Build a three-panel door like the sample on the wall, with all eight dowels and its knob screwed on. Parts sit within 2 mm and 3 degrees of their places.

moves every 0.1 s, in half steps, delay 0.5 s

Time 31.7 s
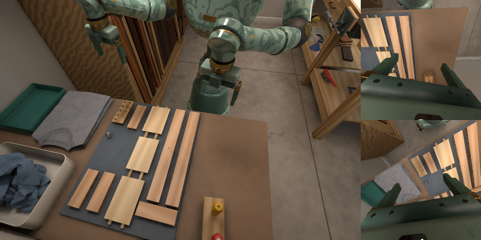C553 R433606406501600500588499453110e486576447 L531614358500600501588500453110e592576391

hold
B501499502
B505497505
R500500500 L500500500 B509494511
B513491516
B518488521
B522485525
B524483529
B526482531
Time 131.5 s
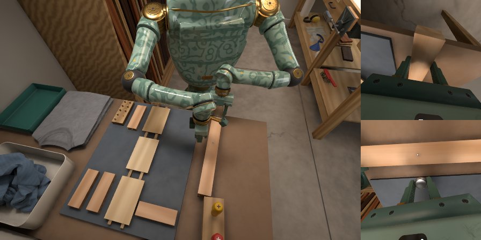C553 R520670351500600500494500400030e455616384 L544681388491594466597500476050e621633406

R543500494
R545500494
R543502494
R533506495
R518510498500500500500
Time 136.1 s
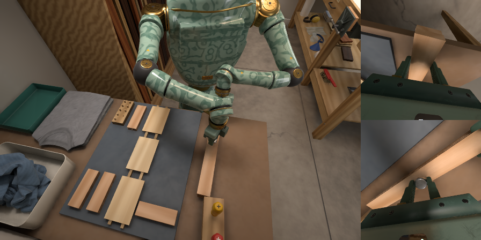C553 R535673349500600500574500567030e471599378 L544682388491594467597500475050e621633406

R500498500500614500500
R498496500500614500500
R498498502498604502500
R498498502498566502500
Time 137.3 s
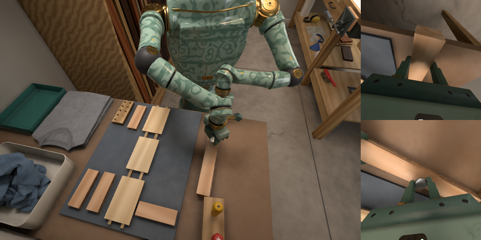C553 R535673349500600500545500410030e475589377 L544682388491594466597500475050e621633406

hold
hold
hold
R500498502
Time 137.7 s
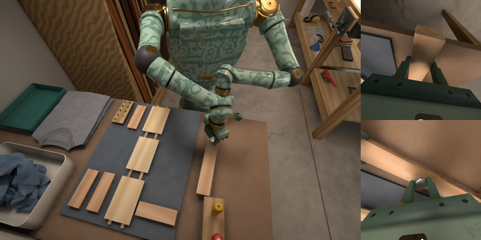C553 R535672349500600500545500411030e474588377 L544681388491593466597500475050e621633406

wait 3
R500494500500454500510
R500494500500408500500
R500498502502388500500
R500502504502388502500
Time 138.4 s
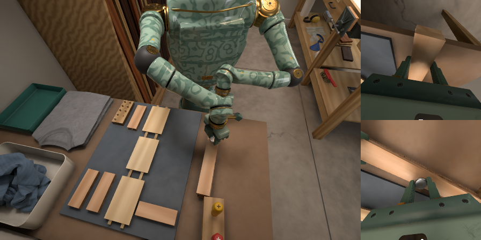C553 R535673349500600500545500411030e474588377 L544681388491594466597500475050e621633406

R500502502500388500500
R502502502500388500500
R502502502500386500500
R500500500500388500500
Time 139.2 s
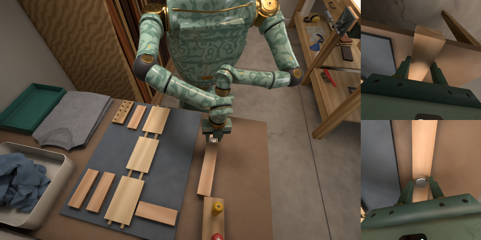C553 R535672349500600500597500524040e471597377 L544682388491594466597500475050e621633406

R500500500500388502500
R502500500500388500500
R500500502502388500500
R500500502500386500500
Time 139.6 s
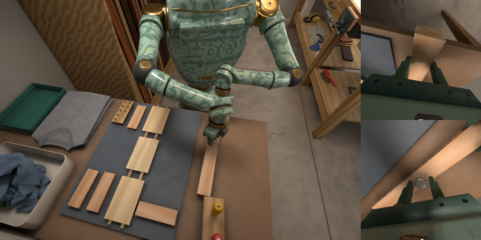C553 R535672349500600500549500587040e470602378 L544682388491594466597500475050e621633406

R500498500500388500500
R500498500500388500500
R502498502500386500500
R502500502500388500500
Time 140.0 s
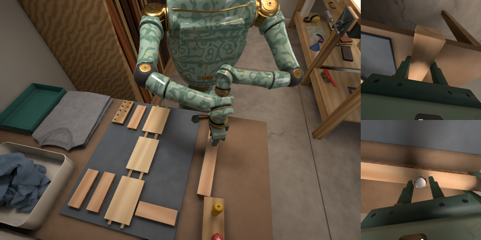C553 R535672349500600500469500595040e469606379 L544682388491594466597500475050e621633406

R500500502500388500500
R500500500500388500500
R500498500500386500500
R500500502500386500500
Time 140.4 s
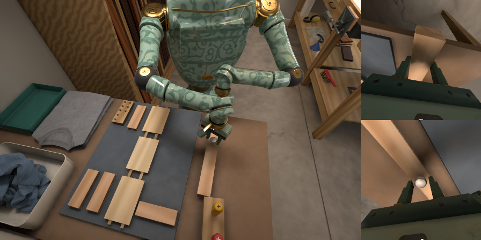C553 R535672349500600500409500542040e469610380 L544682388491594466597500475050e621633406

R500498502500388500500
R500500502500388500500
R500498500500388500500
R500500500500402500460
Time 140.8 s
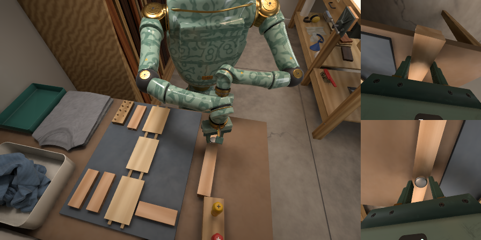C553 R535672349500600500407500462040e470614381 L544682388491594466597500476050e621633406

R500498500500478500500
R500500502500560500500
R500502502500604500500e497480492
R500502502500614500500
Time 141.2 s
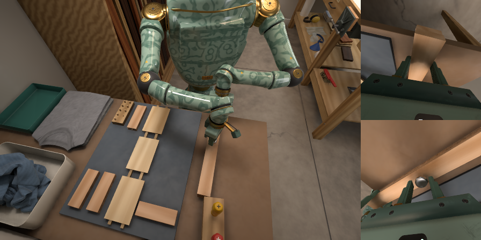C553 R535672349500600500464500407040e470618382 L544682388491594466597500476050e621633406

R500502502500614500500
R500504502500614500500
R500504502500614500500
R500506502500612500500
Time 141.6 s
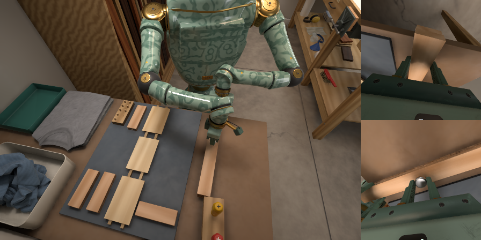C553 R535672349500600500446500416030e470616381 L544682388491594466597500475050e621633406

R500506504500612500500
R500506504500614500500
R500506504500614500500
R500506502502612500500
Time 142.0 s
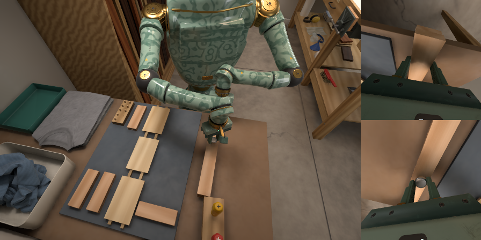C553 R535672349500600500401500484030e469613380 L544682388491594466597500476050e621633406

R500506502502614500500
R500506502500614500500
R500506504500612500500
R500506504500612500500
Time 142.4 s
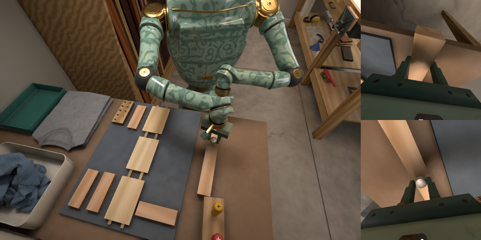C553 R535672349500600499421501561030e469609379 L544682388491594466597500476050e621633406

R500506504502612500500
R500506502502612500500
R500506502500614500500e506476497
R500506504500614500500
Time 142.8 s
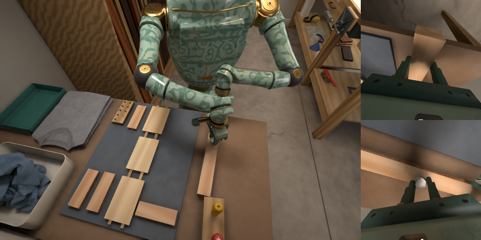C553 R535672349500600499491501600030e469606378 L544682388491594466597500476050e621633406

R500506502500614500500
R500504502502612500500
R500504502500612500500
R500504502500614500500
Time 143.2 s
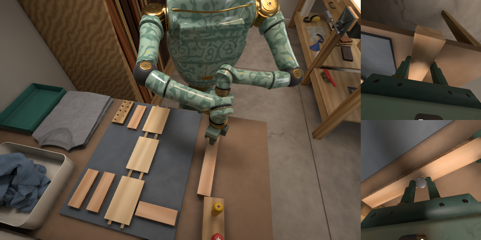C553 R535672349500600499567501574030e470601378 L544682388491594466597500476050e621633406

R500504502500614500500
R498504502500612500500
R498504502498612500500
R498504502500606500500
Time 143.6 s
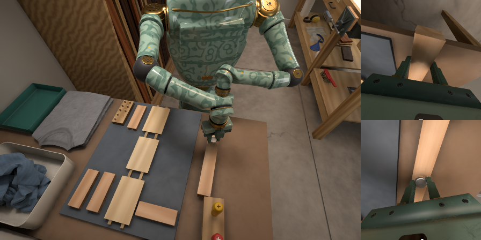C553 R535672349500600500600500502030e472596377 L544682388491594466597500476050e621633406

R498504502500568500500
hold
R498504502500504502500
hold
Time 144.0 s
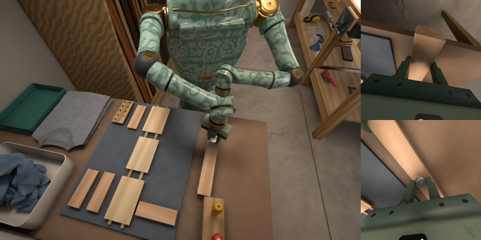C553 R535672349500600500569500428030e473592377 L544682388491594466597500475050e621633406

hold
R500500500500500500500
hold
hold
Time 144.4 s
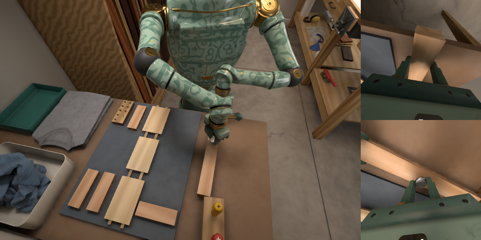C553 R535672349500600500544499410030e474590377 L544682388491594466597500475050e621633406

hold
R500502502500452500510
R498504504500406500500
R500502504500388500500
R500498502500388500500
R500498500500388502500
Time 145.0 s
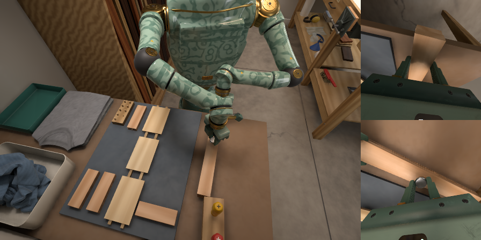C553 R535672349500600500544500410030e474590377 L544682388491594466597500475050e621633406

R500498500500388502500
R500498500502386500500
R500498502502386500500
R500498502500388500500
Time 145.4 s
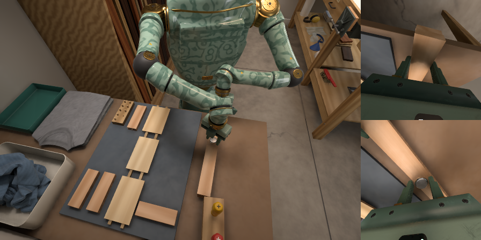C553 R535673349500600500589500454040e471595377 L544682388491594466597500475050e621633406

R500496500500388500500
R500498500500386500500
R500500500500386500500
R500500502500388500500
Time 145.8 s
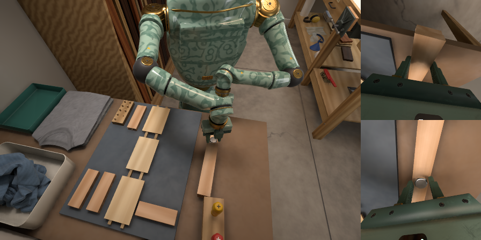C553 R535673349500600500594500534040e470600378 L544682388491594466597500475050e621633406

R500500502500388500500
R502500502500388500500e502512502
R502500502500388500500
R500498500500388502500
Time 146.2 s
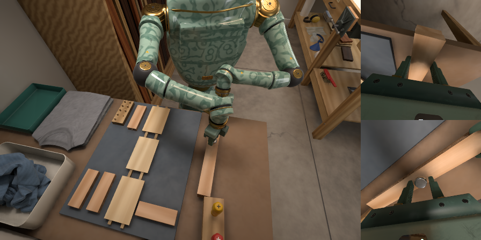C553 R535672349500600500539500592040e469605378 L544682388491594466597500475050e621633406

R500498500500386500500
R500500502500386500500
R500500502500386500500
R500500502500388500500
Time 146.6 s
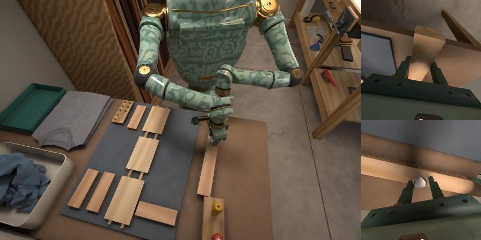C553 R535673349500600500460500592040e469608379 L544682388491594466597500475050e621633406

R500498500500388500500
R500498500500386500500
R500498500500386500500
R500500502500388500500
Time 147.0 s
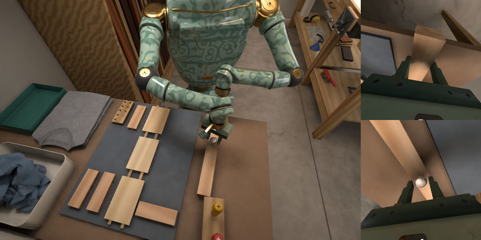C553 R535672349500600500405500532040e469612380 L544682388491594466597500475050e621633406

R500500502500388500500
R500500500500388500500
R500500500500402500460
R500498500500478500500
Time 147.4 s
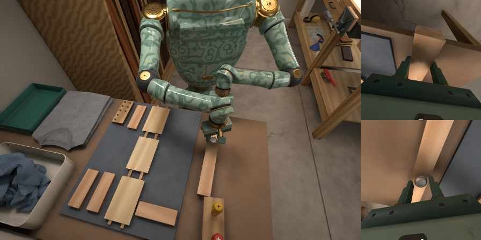C553 R535672349500600500412500453040e470616381 L544682388491594466597500475050e621633406

R500498502500562500500
R500500502500606500500
R500502502500612500500
R500502502500614500500
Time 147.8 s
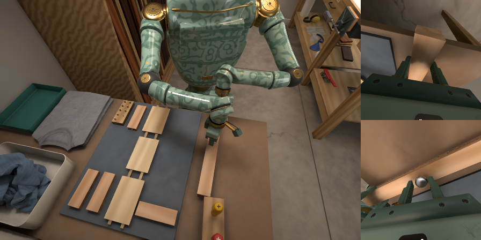C553 R535673349500600500474500404040e470619382 L544682388491594466597500475050e621633406

R500502502500614500500
R500504502500612500500
R500504502500612500500
R500506502500612500500
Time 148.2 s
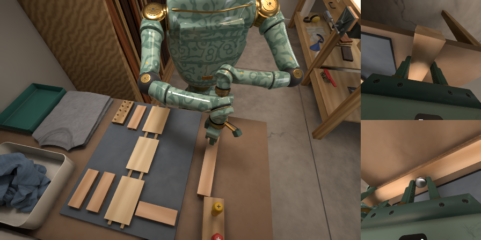C553 R535672349500600500437500423030e470617381 L544682388491594466597500475050e621633406

R500506502500612500500
R500506502500614500500
R500506502500614500500
R500506502500612500500
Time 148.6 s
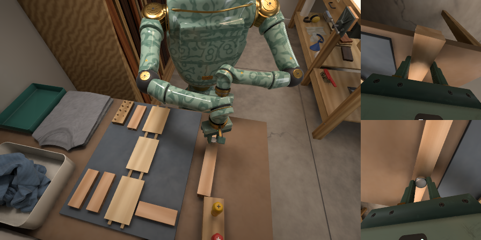C553 R535672349500600500400500494030e469613380 L544682388491594466597500475050e621633406

R500506502502612500500e503478494
R500506502502614500500
R500506502500614500500
R500506504500612500500
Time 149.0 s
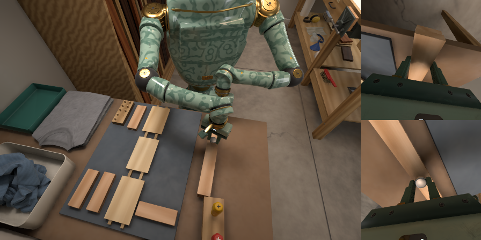C553 R535672349500600499428501569030e469610379 L544682388491594466597500475050e621633406

R500506502500612500500
R500506502500612500500
R500506502500612500500
R500506502500614500500
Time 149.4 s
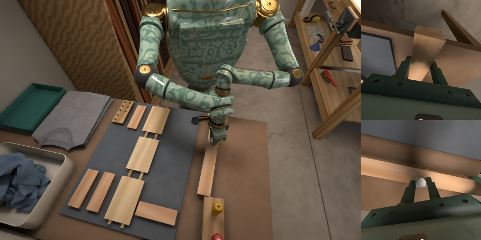C553 R535672349500600500502500600030e470605378 L544682388491594466597500475050e621633406

R500506502500614500500
R500506502500612500500
R500506502500612500500
R500506502500614500500
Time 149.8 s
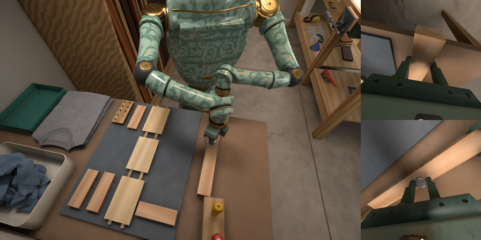C553 R535673349500600499574501567030e470601378 L544682388491594466597500475050e621633406

R498506502500614500500
R498506502500614500500e510474499
R498506502500606500500
R498506502500566500500
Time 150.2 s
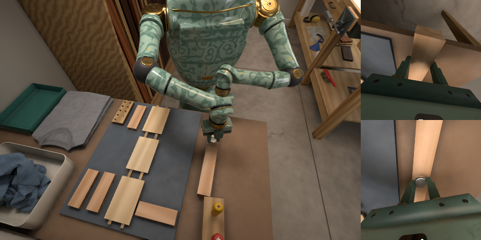C553 R535673349500600499600500502030e471598377 L544682388491594466597500475050e621633406

R498506502500524500500
hold
R500506502500500502500
hold
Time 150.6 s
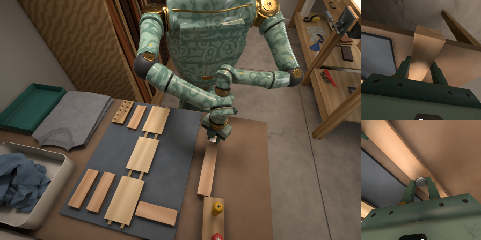C553 R535673349500600500562500421030e473592377 L544682388491594466597500475050e621633406

hold
R500500500500500500500
hold
hold
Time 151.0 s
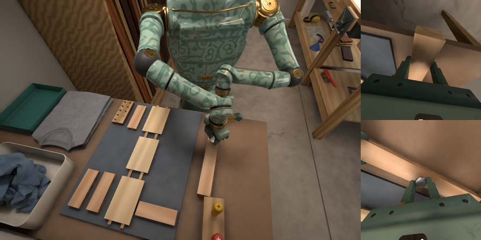C553 R535673349500600500545500410030e473591377 L544682388491594466597500475050e621633406

hold
R500502502500452500510
R500504504500406500500
R498504502500386500500
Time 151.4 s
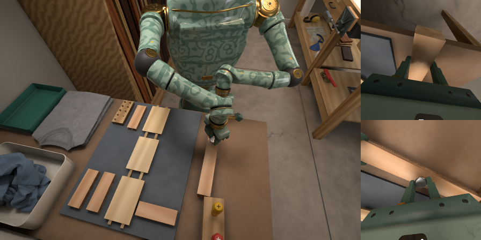C553 R535673349500600500544500410030e474591377 L544682388491594466597500475050e621633406

R498500502500386500500
R500498502502388500500
R502498500500388500500
R500498500500388500500
R500498502500386500500
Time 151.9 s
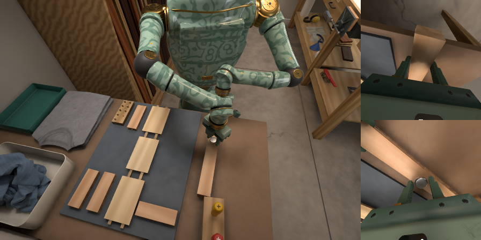C553 R535673349500600500577500436040e472595377 L544682388491594466597500475050e621633406

R500496500500386500500
R500498502500388502500
R500498500500388502500
R500500502500388500500
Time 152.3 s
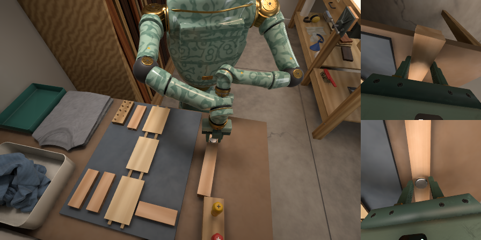C553 R535673349500600500599500513040e470600377 L544682388491594466597500475050e621633406

R500500502502388500500
R500500502500388500500
R500498500500386500500
R500500500500386500500
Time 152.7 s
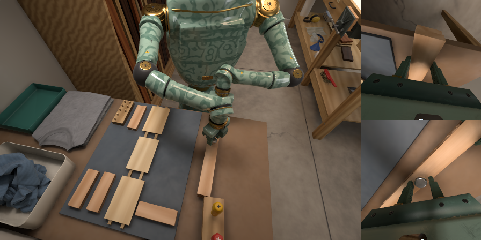C553 R535673349500600500558501582040e470604378 L544682388491594466597500475050e621633406

R500500500500386500500
R502500502500388500500
R500498502500388500500e502510502
R500498502500386500500
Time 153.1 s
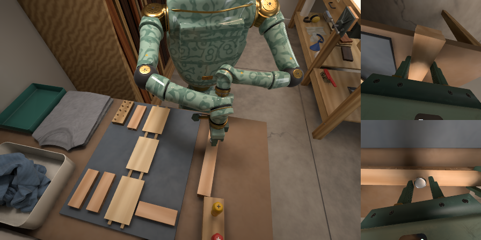C553 R535673349500600500479500598040e469609379 L544682388491594466597500475050e621633406

R500498500500388500500
R500500500500388500500
R500500500500386500500
R500500502500386500500
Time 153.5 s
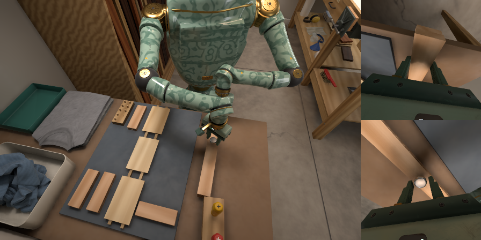C553 R535673349500600500414500551040e469612380 L544682388491594466597500475050e621633406

R500500502500388500500
R500498500500388500500
R500500500500388500500
R500500500500402500460
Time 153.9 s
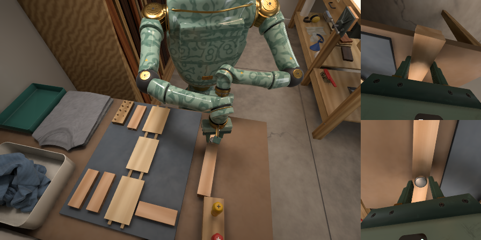C553 R535672349500600500404500472040e470615381 L544682388491594466597500475050e621633406

R500500502500478500500
R500498502500560500500
R500500502500604500500
R500500502500614500500
